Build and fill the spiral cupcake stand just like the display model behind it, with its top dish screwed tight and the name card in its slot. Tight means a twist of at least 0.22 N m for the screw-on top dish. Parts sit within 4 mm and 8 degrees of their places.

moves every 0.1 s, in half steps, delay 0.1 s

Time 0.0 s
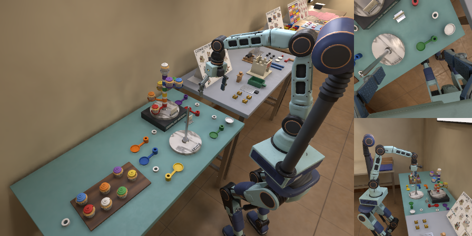C540 R555669509501600500586499551138e625577462

hold
B500501500
B499503500
B497506500
B496510500
B495513500
B494516500
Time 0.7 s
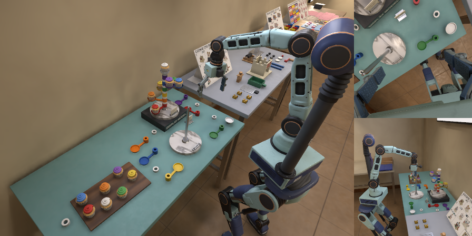C540 R553669506500600500586500551138e623577460

B492519500
B491522500
B490524500
B489527500
B488528500
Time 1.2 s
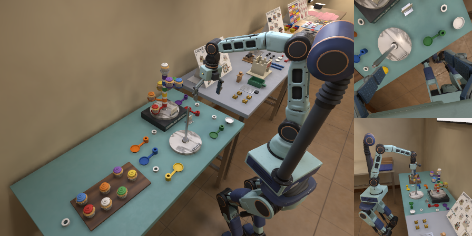C540 R546669497500600500586499551138e616577451

B487530500
B487533500
B486535500
B485536500
B485537500
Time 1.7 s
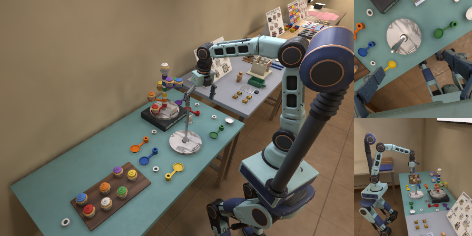C540 R535669483500600500586499551138e605577436

B485538500
B484539500
B484539500
B484539500
B484540500
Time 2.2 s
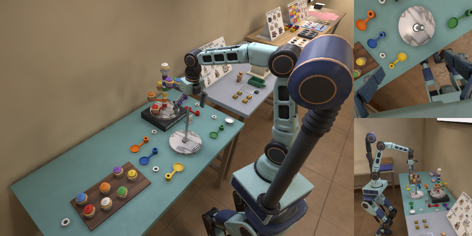C540 R521669465501600500586499551138e591577419

B484539500
B485537500
B485537500
B485536500
B486535500
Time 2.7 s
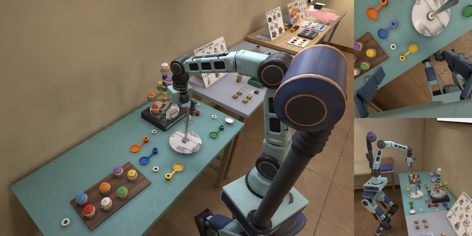C540 R507669447501600500586499551138e577577401

B486533500
B487531500
B488529500
B489527500
B490524500
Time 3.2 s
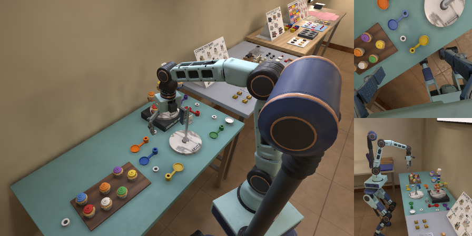C540 R495669432501600500586499551138e565577385

B491521500
B493519500
B494516500
B495513500
B496510500
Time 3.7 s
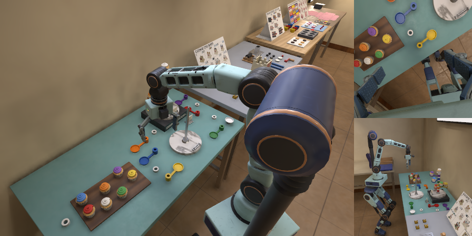C540 R488669422501600500586499551138e558577376

B497507500
hold
hold
hold
hold
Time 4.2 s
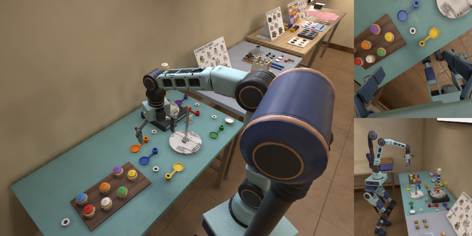C540 R486669419501600500586499551138e556577373

hold
R504504518
R509508537
R512514559502498502500
R516520572502494502460
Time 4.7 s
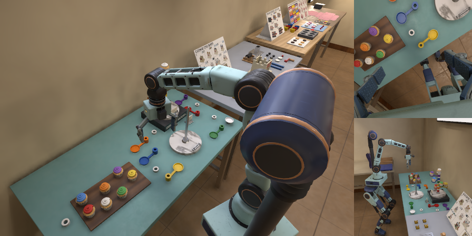C540 R487670423501600500586499551138e555577375

R520526588504490501460
R522528600505490503460
R523528604506490503460
R525528604506492503462
R525530604507492505500
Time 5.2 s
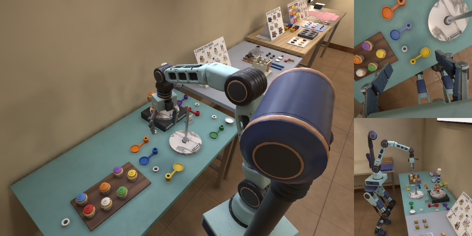C540 R492677447498600503582499558099e551582386

R525530604507492505500
R524530602507492505500
R529532603506492503500
R534532600507492505500
R540532599507494505500
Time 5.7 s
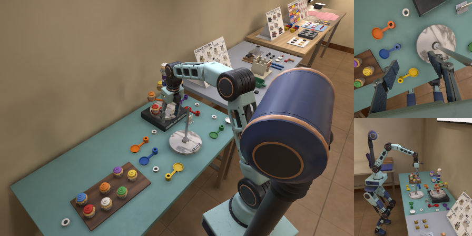C540 R498685475494600507577500564076e549590402

R547534590507494505500
R552540586509494505500
R558546583509496507500
R557546579509496507500
R559548579509496507500
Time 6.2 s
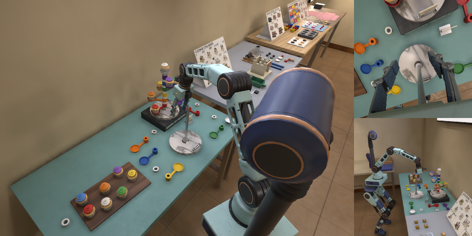C540 R511695500489599512573500568076e554600416

R557550579509496507500
R555554577507496507500
R553558575507498507500
R546564570509498507500
R537564561509498507500
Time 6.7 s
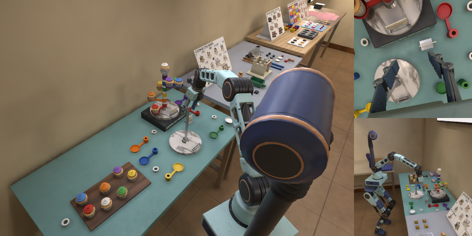C540 R526710521482597517570500571076e562614430

R524560545507500505500
R510554531
R501542518502500502500
R497532510
R499516506
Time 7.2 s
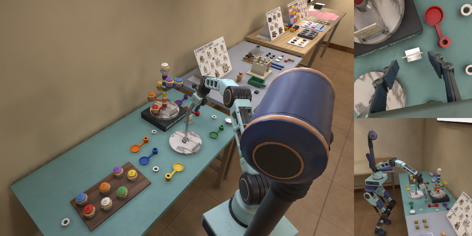C540 R532725533478595521569500572076e566628439

R500504500502500500500
R500498500
hold
R498502500
R490516503
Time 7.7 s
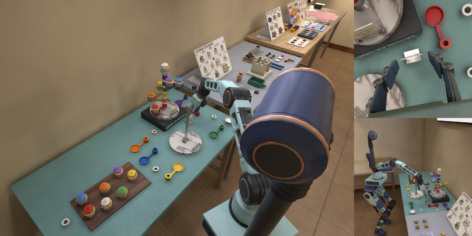C540 R532727534478595522569500572076e566629439

R485528506
R485534506
R491530505500500500460
R497518505500500500460
R498506502500500500460
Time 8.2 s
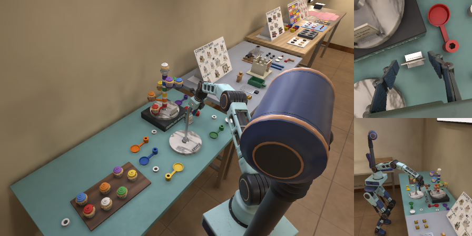C540 R528734535478595521569500572075e564635441

R500500500500500500460
R500500500500500500490
R500502500500500500490
R500500500500500500490
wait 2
R500488500
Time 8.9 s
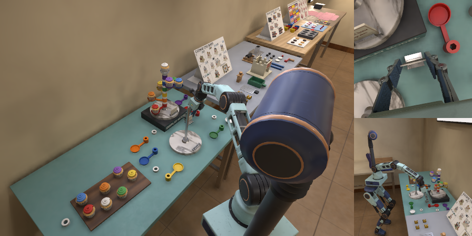C540 R528734535478595521569500572059e564636441

R500476500
R500466498
R501462496
R506454485
R510446468498498498500
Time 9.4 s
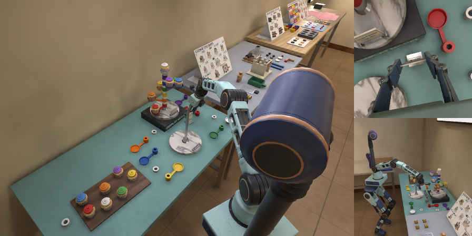C540 R529727534479595521569500572059e564632440

R518444443495498497500
R525452422493498493500
R530464409493496493500
R529472403491496493500
R524480396491498491500
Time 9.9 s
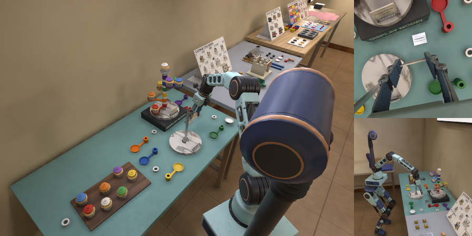C540 R535714515482597518568499573059e568610429

R517488393489498491500
R505500394489496491500
R497512393488496490500
R490526398488496490500
R488534413490496489500
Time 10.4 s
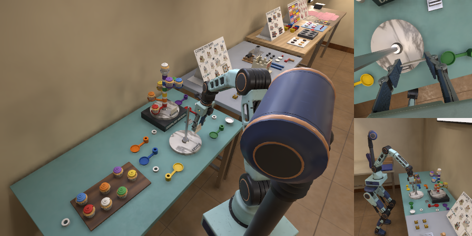C540 R538714487490599510566499575059e567594414

R489542437491496491500
R490544457493498493500
R495540478
R499532490
R499518496
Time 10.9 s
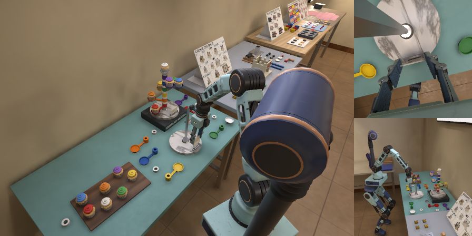C540 R536725474495600505565499576059e562594412

hold
hold
hold
R500506502498498500500
R500514502
R500512502
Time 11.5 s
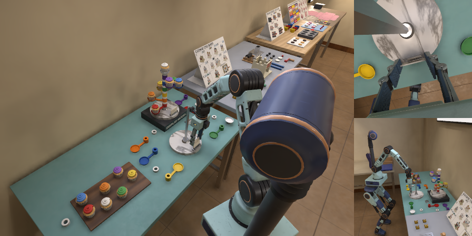C540 R536727474495600504564500577059e562595414

R500506500
R500502500
hold
hold
R498502500502500502500
hold
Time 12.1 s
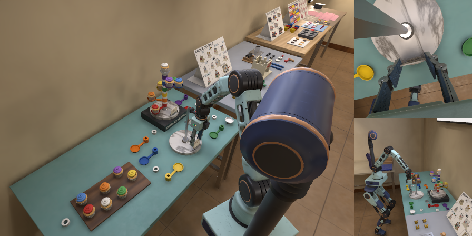C540 R536728474495600504564500577059e562596415

hold
R502500500503500504500
R504500499507500507500
R504500497510500511500
R503500495508500511500
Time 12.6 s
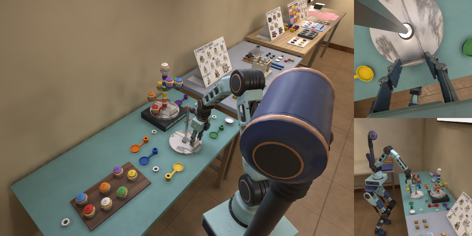C540 R536729474492599507564500577059e564595414

R503502495508500513500
R505504495510500513500
R507502495512500512500
R505504495510500511500
R506508497505500507500
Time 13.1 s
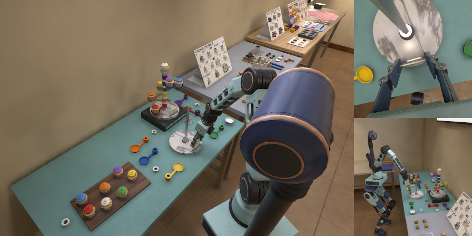C540 R537729473480597517564500577059e573593412

R504512499
hold
R500504498
hold
hold
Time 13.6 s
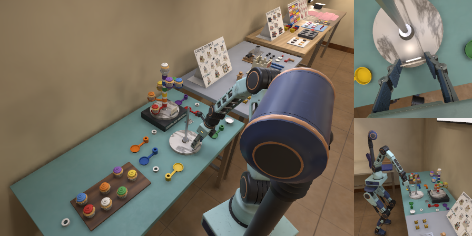C540 R538731472477595519564500577059e577593414

R502500500500500500517
hold
hold
hold
R500498500
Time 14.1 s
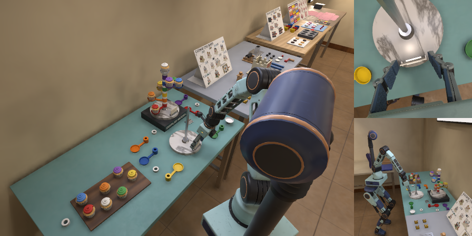C540 R538731472477595519564500577076e577593414

R502488500
R506476499
R508468501500502500500
R511464507500504502500
R514460526503508504500
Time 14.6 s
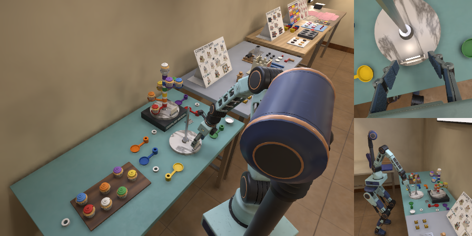C540 R539727472477595519564500577076e577591410

R515460546505514505472
R512468573507520507500
R513482591509522507500
R510494604509522507500
R508500604509522509500
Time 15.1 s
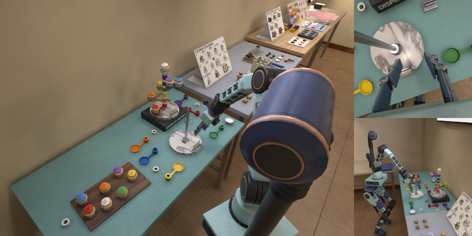C540 R542718487476593528574500567052e579591410

R509502608511522507500
R509504608511522505500
R507506606511520505500
R511508608511518505500
R513512607511516505500
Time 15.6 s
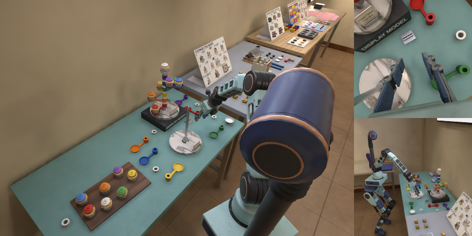C540 R544718516477589539586500551048e577602422

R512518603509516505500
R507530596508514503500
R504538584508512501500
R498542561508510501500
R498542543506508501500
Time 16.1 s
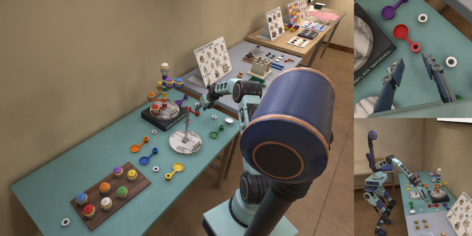C540 R546724543480586547592500539048e573620436

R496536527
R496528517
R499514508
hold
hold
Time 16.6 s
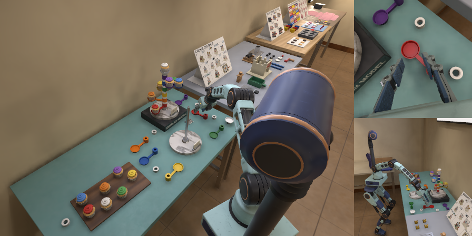C540 R546733550481584550593499536048e571630440

hold
R515500494498500498500
R532498485494500497500
R547498477490498497500
R551498475487496496500
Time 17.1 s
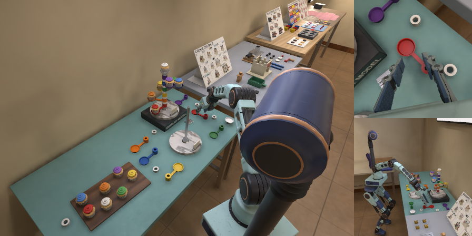C540 R550732548482586548593499536048e572629440

R546500479487498496500
R532498485492498497500
R519500491
R506500497498500498500
hold
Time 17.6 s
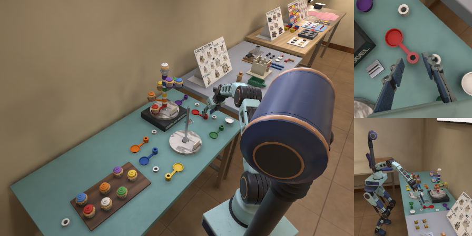C540 R559732544484590541592500538048e577627439

hold
R497516506
R494530513
R494536515
R496528513500500500460
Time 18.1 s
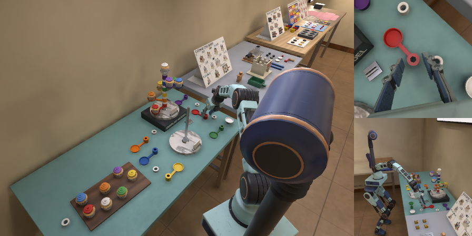C540 R558736546484590540592499538048e576631440

R497516506500500500460
R498508502500500500460
R500500502502500502461
hold
R500500500500500500500
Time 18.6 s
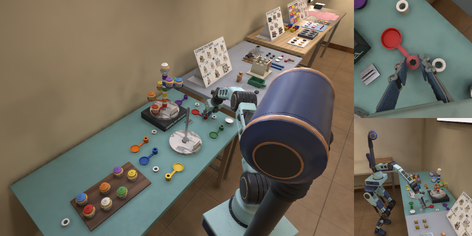C540 R558739547484590541592500538028e576636442

hold
hold
hold
R500486500
R500474500
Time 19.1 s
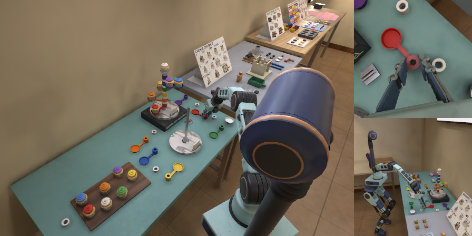C540 R558739547484590540592499538028e576636442

R500460498
R495456497498498500500
R489438491498490498500
R481424482496480499500
R469410468494470497500
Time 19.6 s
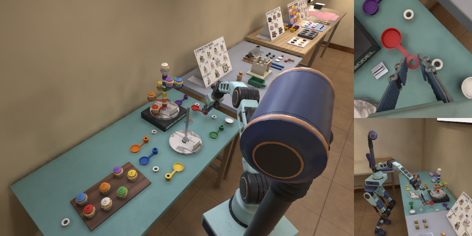C540 R556726546483590539590499543028e576629440

R460404457492462497500
R450402448494456497500
R446402443495452497500
R445404437495448497500
R447408437496448499500
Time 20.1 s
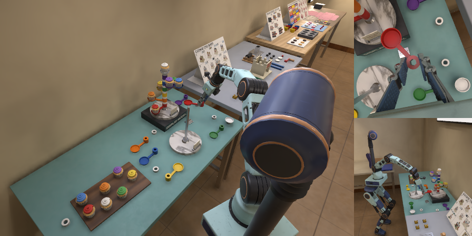C540 R544700533474593526568499574028e577614432

R448410435498444500500
R452412430498442502500
R457416425498440502500
R465422420499440504500
R470430417499442506500
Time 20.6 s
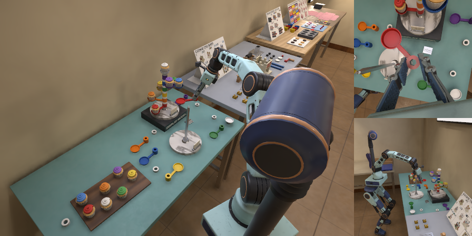C540 R532677513465593508521499598028e578604424

R474440417499442508500
R477456422499448508500
R478472432497454506500
R478486445497462505500
R479496454496472503500
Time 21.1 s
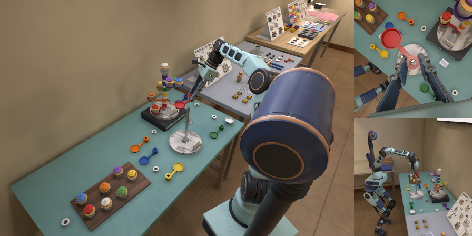C540 R525664493460591490474500597028e581597418

R483502462498484502500
R486504474500492502500
R492504487
R497502496498500500500
hold
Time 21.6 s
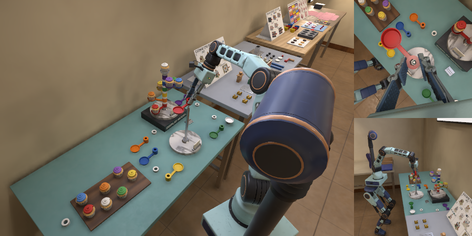C540 R522665486460590484464500593028e581595415

R500500500
R500502500
R500508500
R500514498
R500518498
R500520500502500498500
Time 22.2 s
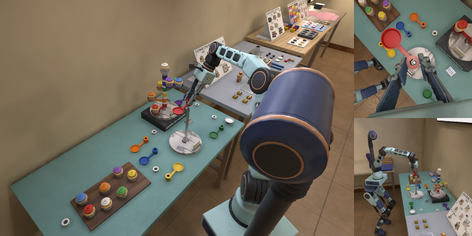C540 R522666485460590484464501593028e581595415

R500522500
R498526500
R500526502
R500526500
R500532500
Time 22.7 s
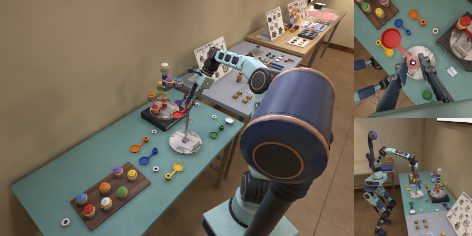C540 R522673486461591484464501593028e581596416

R500542500
R500558500
R500572500
R498584500
R498586500
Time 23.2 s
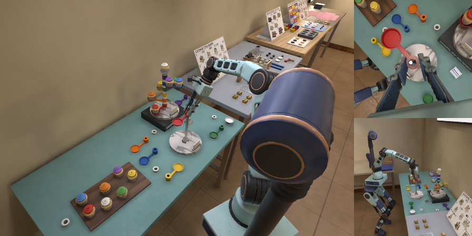C540 R522687485461591484464501593028e582599419

R500584500
R500584500
R500588500
R500586500
R498578500e493532525
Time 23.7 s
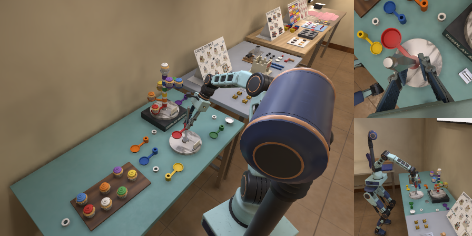C540 R522710486461591484464501593028e583607427

R498574500e493532523
R498556500e497526519
R500538500e500520512
R500526500e499514508
R498518500500500500520e499510506
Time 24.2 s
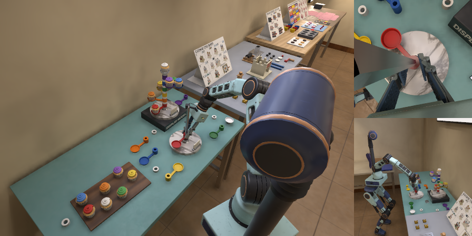C540 R522728486461591484464501593028e582615432

R498510500e501504504
Re500502502
hold
R502500500
hold
